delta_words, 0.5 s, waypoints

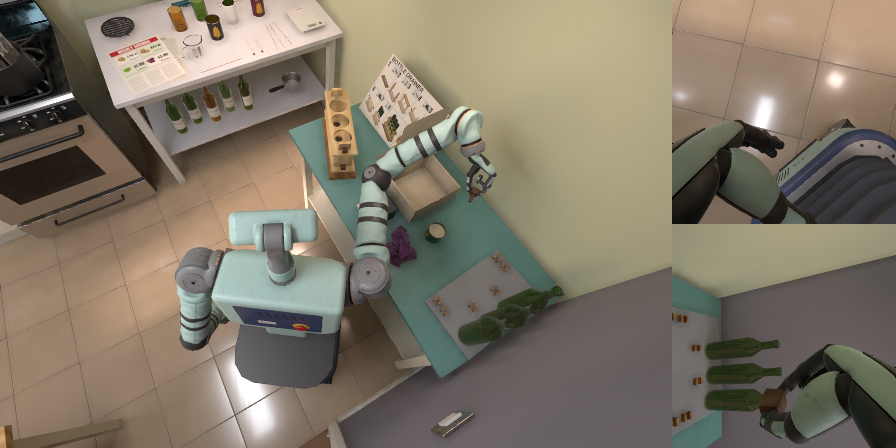R 447 798 501, -14 85 -51, 87 -13 -47, 9, tips 13 24 104, 13 55 105, 6 38 53. L -368 1568 266, 78 62 6, 62 -78 -8, 81, tips 13 10 103, 18 -89 104, 3 -90 105. Base. Camera 2036, 4 90 43, 100 -4 0

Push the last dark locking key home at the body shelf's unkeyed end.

R left 14 up 7 away 1 cw 1 tipright 1 close 9t501507499i501494499m500500500 L right 0t500500500i500500500m500500500 B500500500
